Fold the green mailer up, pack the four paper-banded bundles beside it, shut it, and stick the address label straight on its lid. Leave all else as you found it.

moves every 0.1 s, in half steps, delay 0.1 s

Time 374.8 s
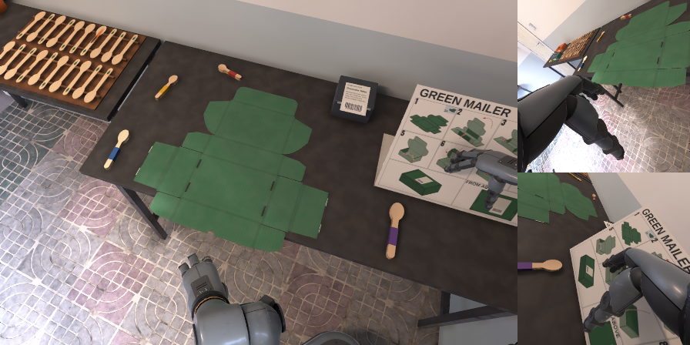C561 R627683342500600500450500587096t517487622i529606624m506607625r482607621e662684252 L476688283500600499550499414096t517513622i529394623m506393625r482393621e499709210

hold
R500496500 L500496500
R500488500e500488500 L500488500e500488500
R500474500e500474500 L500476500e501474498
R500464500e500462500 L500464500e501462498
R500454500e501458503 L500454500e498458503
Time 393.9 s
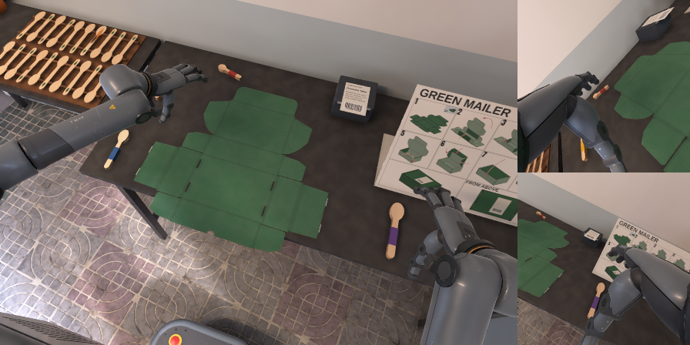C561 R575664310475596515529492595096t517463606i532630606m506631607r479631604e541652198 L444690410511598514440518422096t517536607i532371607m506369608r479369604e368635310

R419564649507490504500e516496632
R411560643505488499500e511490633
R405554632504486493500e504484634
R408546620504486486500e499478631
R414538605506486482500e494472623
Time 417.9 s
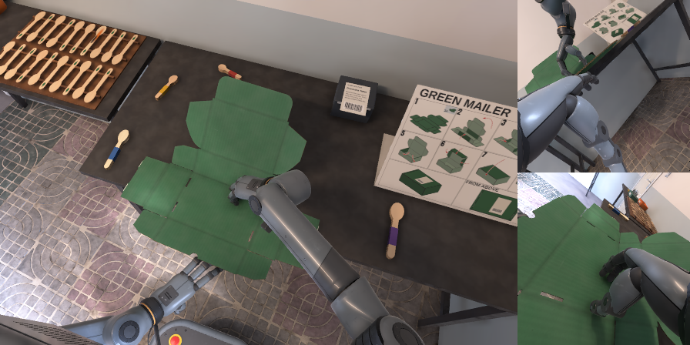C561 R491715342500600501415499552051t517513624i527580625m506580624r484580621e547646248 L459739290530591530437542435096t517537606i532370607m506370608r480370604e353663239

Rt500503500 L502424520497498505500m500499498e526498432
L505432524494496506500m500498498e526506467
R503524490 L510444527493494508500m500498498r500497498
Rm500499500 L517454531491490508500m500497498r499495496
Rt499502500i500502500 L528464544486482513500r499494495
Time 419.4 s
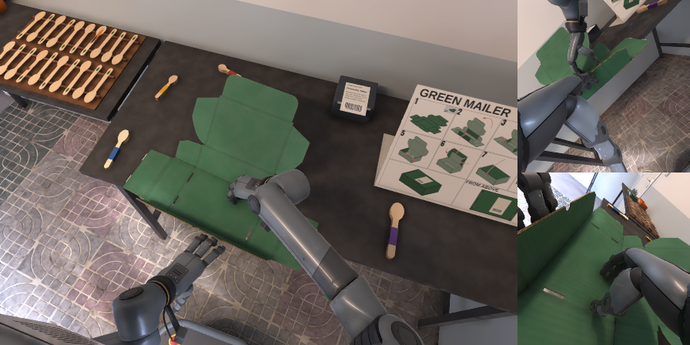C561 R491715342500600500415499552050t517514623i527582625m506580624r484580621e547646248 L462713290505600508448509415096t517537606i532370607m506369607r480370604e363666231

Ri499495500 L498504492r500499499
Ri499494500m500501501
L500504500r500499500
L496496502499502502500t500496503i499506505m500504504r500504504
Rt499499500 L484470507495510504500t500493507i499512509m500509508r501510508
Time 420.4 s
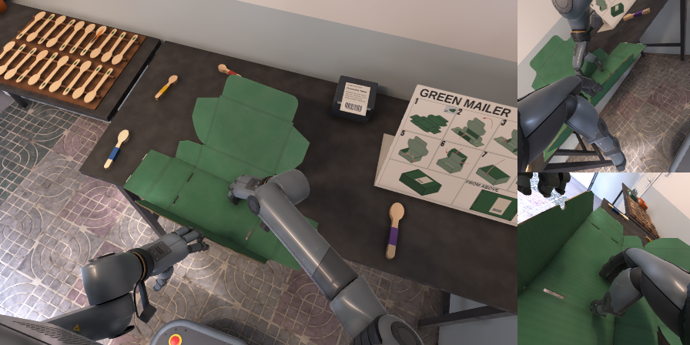C561 R490715342500600501415500552048t516514624i526579625m506579625r484580621e547646248 L453699299499600498432498427096t517521617i530389621m506386621r481387618e356665240

Ri500499500 L476476594491498504500t500497501i499511503m500512503r501512502e528516604
Rt500498500 L478482598492494502500t500495502i499508501m500511501r501511501
L478484598494492503500t500492504i499509500m500512500r501512500
Ri500499500 L476484597494492503500t500490504i499511500m500512500r501512500
L476486597492492502500t500490502i499513500m500512500r501512500
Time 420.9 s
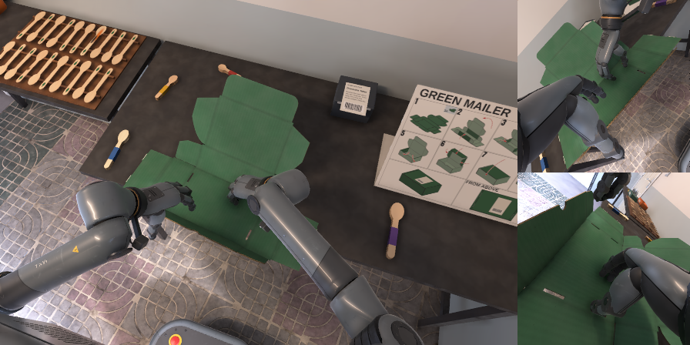C561 R490715342500600500415500552049t517514624i526579625m506580624r484580621e547646248 L447692325496599490435490425090t517512622i528406624m506405625r483407621e359667259

Rt500498500 L474492598494490503500t500492501i499512500m500512500r501511500
Ri500499500 L467510594495490504500t500491500i499506500m500505500r500505500
Ri500501500 L460526590497490505500t499488500i500504500m500505500r500504500
L458532589500490504500t499489500
L458532589500490504500t500489500
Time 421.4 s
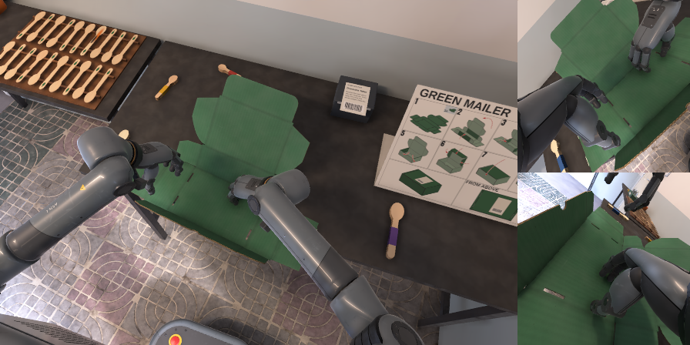C561 R491715342500600501415499552049t517514623i526579624m506580624r484580621e547646248 L438693351494598484442483420060t517496624i527419625m506418625r484419621e363665275

Rt500497500 L458534589499490506500t500495500i500504500m500503500
L458532589499490506500t500501500i500500501m500501500
L456532588500490504500t500498500i500499500
L461538579501490505500m500499500
L477556556
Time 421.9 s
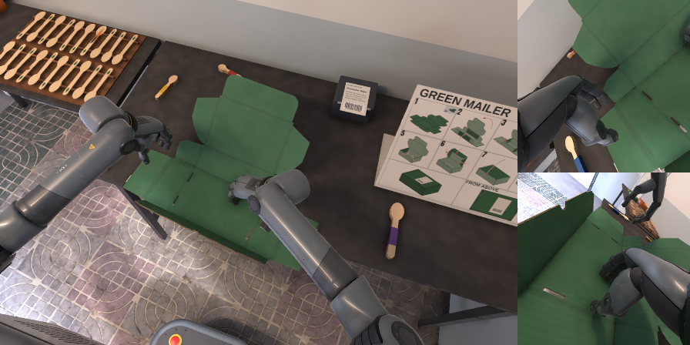C561 R491715342500600501415499552049t517514623i526579624m506580624r484580621e547646248 L426701376491598481451480416052t517489624i527420625m506421625r484420621e366661286

L492568530501498503500
Ri500501501m500501501 L498568508502498501500
L501556498
Rt500497501i500502501 L501534494
L502512497
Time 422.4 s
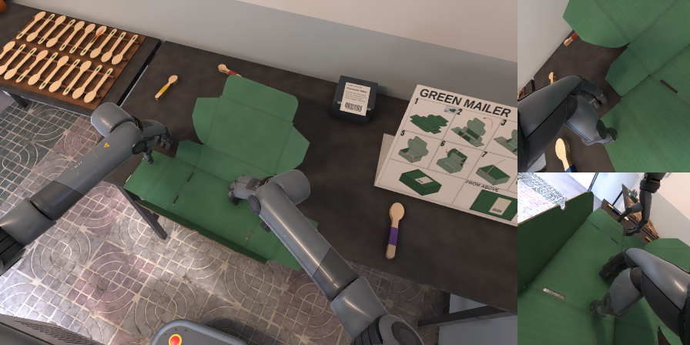C561 R491715342499600501415499552049t517514623i526579625m506580625r484580621e547646248 L424716382490598482453479414051t517487624i527420624m506420625r484420621e370661289

hold
Ri500502500m500500501
R506522490 L500508493
R506516490t500496500 L496506486
R506512490498498499500i500503500 L491506476497498501500
R505512491498494499500t500496500 L487508470497494501500
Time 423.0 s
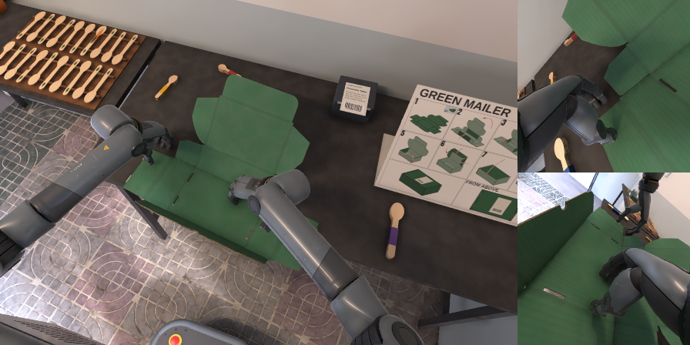C561 R491715342500600501415499552049t517514624i527579625m506580625r484580621e548646248 L423716381491598483453480414051t517487624i527419624m506420625r484420621e369661288

R505512491498492499500t500497500m500499500 L485508466499492502500
R505512491498490499500 L483508465499490502500i500501501
R504512493498488499500t500504500i500498500m500499500 L485508466497488501500i500502501
R503510495498488499500t500509499i500495499m500498499 L485508466497490501500
R505510496498492499500t500512499i500494499m500497499 L487508470497492501500
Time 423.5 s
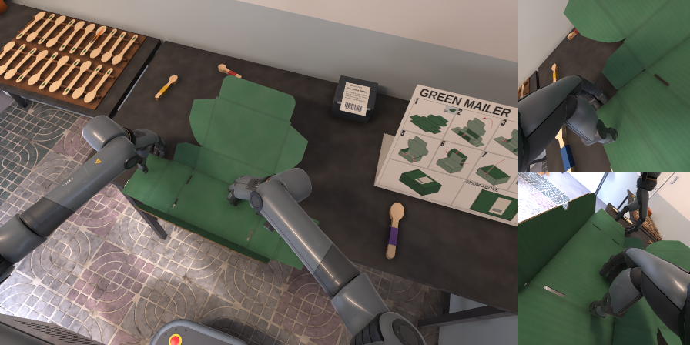C561 R491715342499600501410499544052t517512624i527581625m506580625r484580621e547645249 L420716373493598482461481410052t517487624i527419625m506420625r484420621e365664279

R505510496498496499500 L491508479
Rt500505500m500499500 Li500503500
Rt500503500i500499500m500499500r501492500 Li500503499
Rt500501500
R502512497i500500501 L501506503497500498500
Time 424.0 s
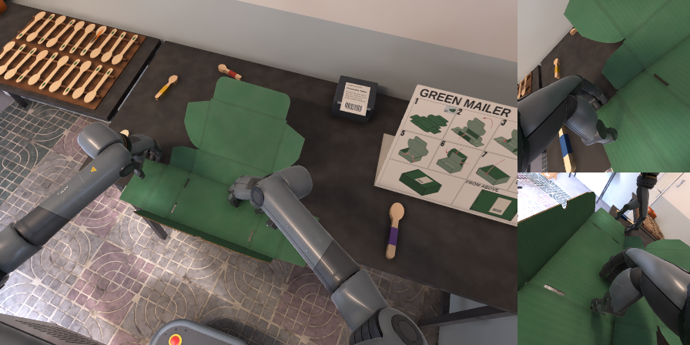C561 R491715342500600500409500542044t517517623i526578624m506577624r485579621e547645250 L418716370493598482463480409051t517487624i527420625m506420625r484420621e364664277

R502516497t499500500m500500501 L508494526496504484500
R503518495i500501500 L520486546494506471500
Rt499500500i500502500 L537492556493502473500i500499500
Rm500501500 L552498542491498479500i500498500
L557494501495498485500
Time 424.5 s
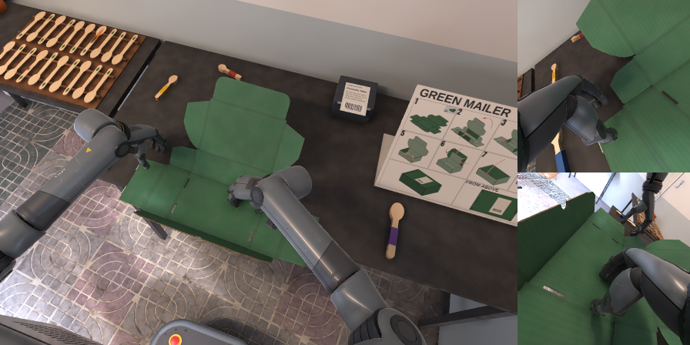C561 R490715342500600500409500542044t517515623i526576624m506576624r485573621e547645250 L423714379508597477458482411050t517487624i526422624m506420625r484420621e368663284

L551486460496498491500
L526470439
L515460435
L532464440
L557474450
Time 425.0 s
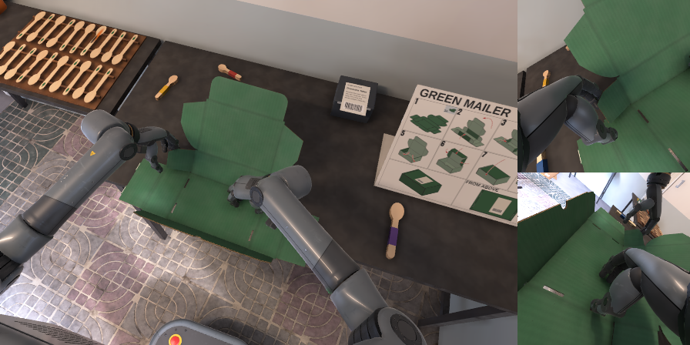C561 R491715342500600500409500542044t517516623i526576624m506576624r485573621e547645250 L433707370516595474458483411051t517487624i527420624m506420625r484420621e369665280

Ri500503501 L571490465
L574506480500500500500
L565520496
L544522504i500500501
L501506503
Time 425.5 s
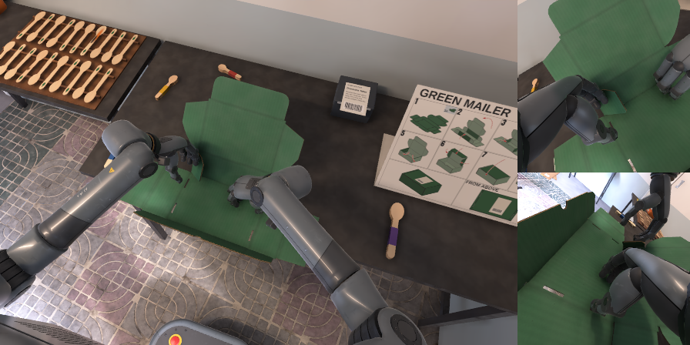C561 R491715342499600500409499542044t517516623i526576624m506577624r485573621e547645250 L450705362516595474459483411050t517487624i527420624m506420625r484420621e376668279

L465490496
L451488497
L451494504
L455498511
L462500510i500500499
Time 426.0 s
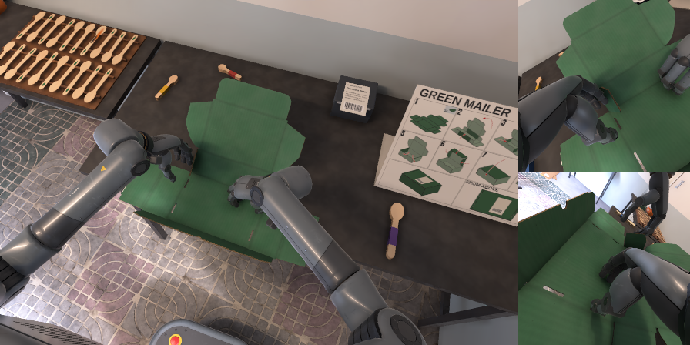C561 R491715342499600500409499542044t517516623i526576624m506577624r485573621e547645250 L443703362517595474458483411050t517487624i527420625m506420625r484420621e372667277

L478502506
hold
hold
hold
L475488483508512507500
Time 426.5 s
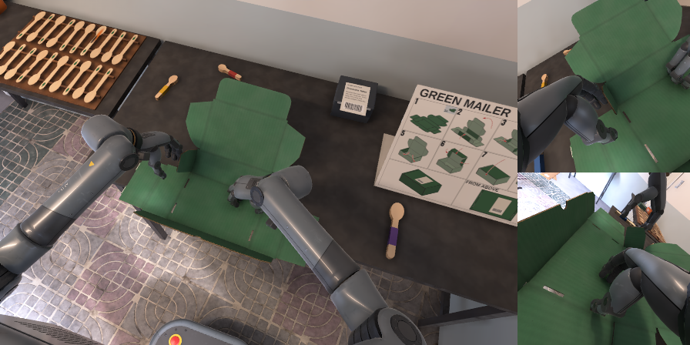C561 R491715342499600500409499542044t517516623i526576624m506577624r485573621e547645250 L438703364516595474458483411050t517487624i527421624m506420625r484420621e369666277

L450474462519522511500
L451476437524524511500
L466486416526522511500
L473492406527522509500
L476500405526522508500
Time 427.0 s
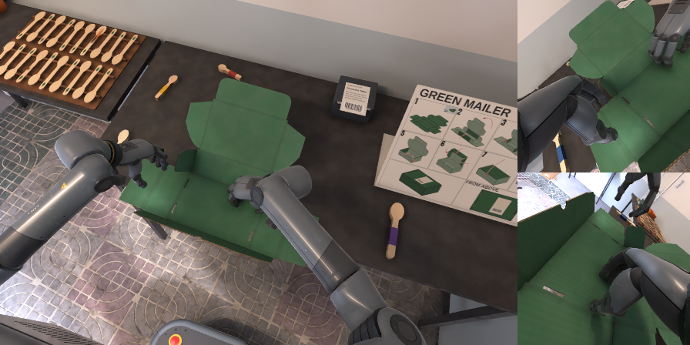C561 R491715342499600500409499542044t517515623i526576624m506577624r485573621e547645250 L428697352506599489445494417050t517487624i527421624m506420625r484420621e356664264

L478526414519524504500
L485556427509524501500
L498576460503516499500
L511580497500508500500
L523550525500514500500
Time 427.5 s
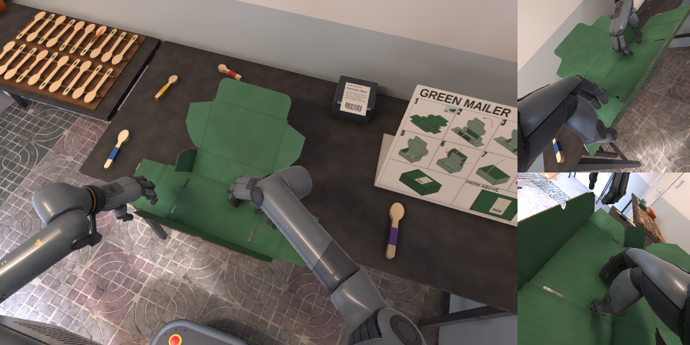C561 R491715342499600500409499542044t517516623i526576624m506577624r485573621e547645250 L423705333503600504430505429050t517487624i527421624m506420625r484420621e346659243

L527512537500526500500
L523494532499532502500
L520492521497534501500t500499500
L520492514497536501500
L521492512499536502500
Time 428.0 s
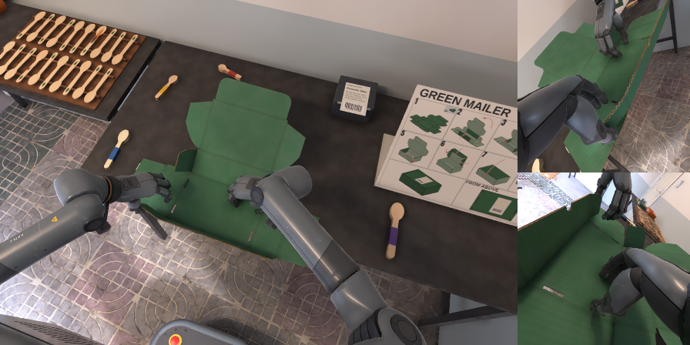C561 R491715342499600500409499542044t517516623i526576624m506577624r485573621e547645250 L429710340503600502415504447051t517487624i527421624m506420625r484420621e344657259

L522492510499536502500
L522494506499536502500
L522494501499536502500t500498499
L523496500499536502500
L524496498499536502500
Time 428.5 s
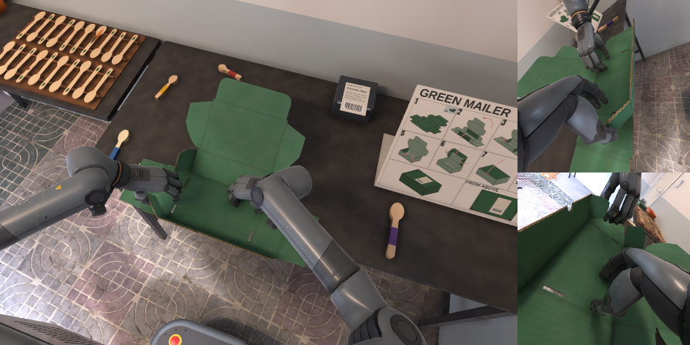C561 R491715342499600500409499542044t517516623i526576624m506577624r485573621e547645250 L435707342502600501402502479051t517487624i527421624m506420625r484420621e344651275

L526496494499536502500t499498500
L528496491501536503500
L529498486501534503500
L533500482499532502500
L538502478499530502500
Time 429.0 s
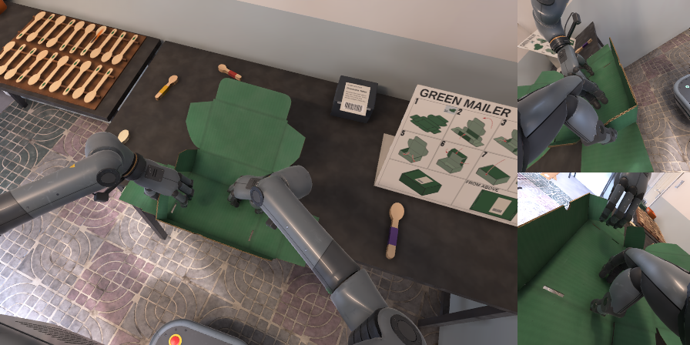C561 R491715342499600500409499542044t517516623i526576624m506577624r485573621e547645250 L442706340501600500401500513050t516487623i527421624m506420625r484420621e348649286

L543506469500522500500
L546510460500514500500
L538516455t501498501
L525516461
L500506496500500500500
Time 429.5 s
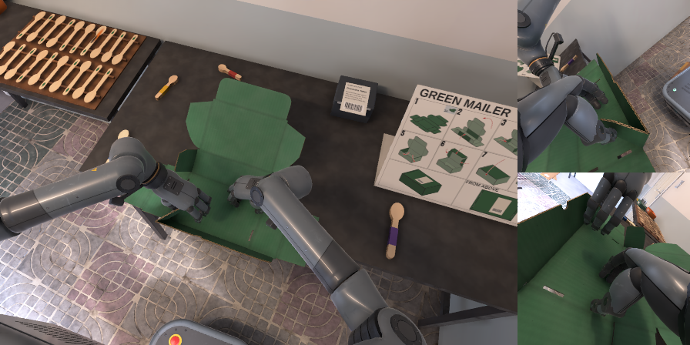C561 R491715342499600500409499542044t517516623i526576624m506577624r485573621e547645250 L453707331500600500405500531050t516487623i527421624m506420625r484420621e355652290

L479494532
L464492542t501499500
L457496535
L453500526t500501499
L454502520
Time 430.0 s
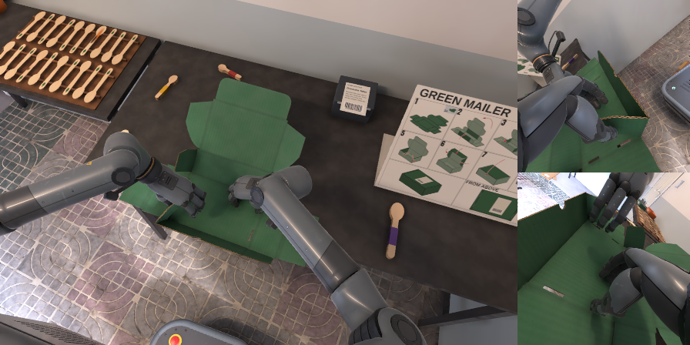C561 R491715342499600500409499542044t517516623i526576624m506577624r485573621e547645250 L447706336500600500405500531048t517485624i527421624m506420625r484420621e353650291

L471504511
Lt500501500
hold
L500502500
L497496501t500503500i500497500m500497500r500498500
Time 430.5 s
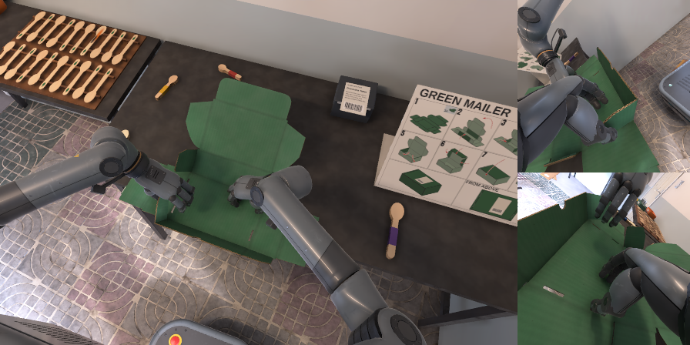C561 R491715342499600500409499542044t517516623i526576624m506577624r485573621e547645250 L441706338500600500405500531050t517486623i527421624m506420625r484420621e349648290

L480464502t500508500i501492500m500492500r499492500
R505516496 L461434503t500513500i501487500m500487500r499487500
L440444505t500517500i501486500m500484500r499484500
L423472509503502499500t500517499i502483500m500483500r498483500
L409500510503502499500t500517496i502483497m500483498r499486498
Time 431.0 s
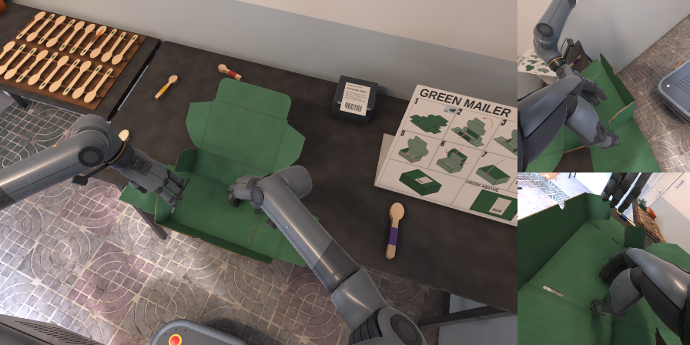C561 R491715342499600500409499542044t517516623i526576624m506577624r485573621e547645250 L433695339500600501405500531076t517499624i528407625m506407625r483407621e343642288

L402518510503502499500t500517493i502483493m500483494r498484495
L397524510505502499500t500518492i502484491m500486493r499488494
L397524510505502499500t500517490i502486490m500482488r498482488
L398524508505502499500t500516488i502485488m500484488r498482487
L400526509504502500500t500511490i501489491m500488491
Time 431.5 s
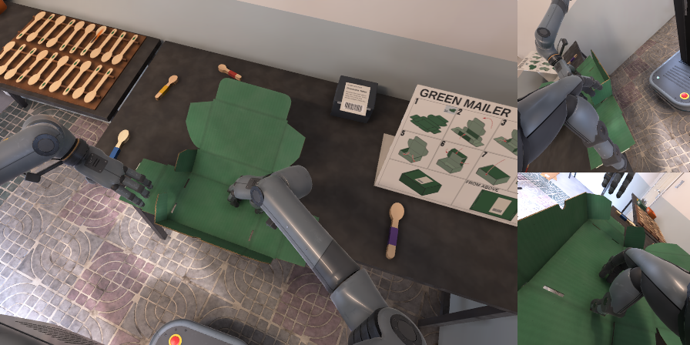C561 R491715342499600500409499542044t517516623i526576624m506577624r485573621e547645250 L407697343503600505406501533096t517526616i531381615m506381617r481383614e331633277

L406538515501502498500
L413550519500504496500
L418560522499506495500
L423564525497508494500
L434570522497508494500
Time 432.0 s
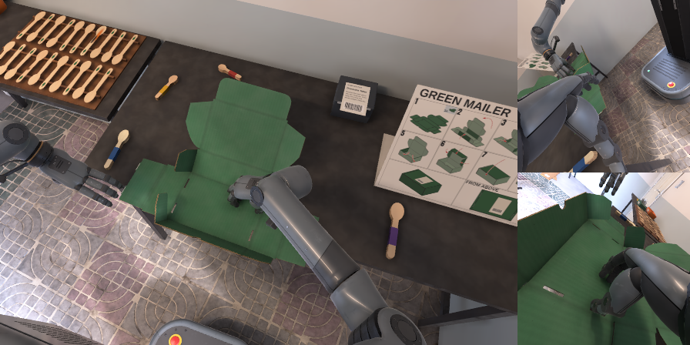C561 R491715342499600500409499542044t517516623i526576624m506577624r485573621e547645250 L382708347507600507407504537096t517536607i532370606m506369608r479369604e330633273

L449578517497506494500
L474590508496502491500
L496592500496500491500
L505560496498500496500
L504520498500500500500
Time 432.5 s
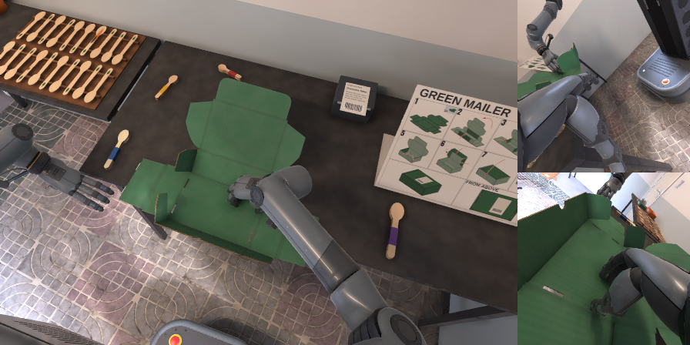C561 R491715342499600500409499542044t517516623i526576624m506577624r485573621e547645250 L371730351516599502410514540096t517536607i532370606m506369608r479369604e341645282

hold
hold
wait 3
L501500498
hold
hold
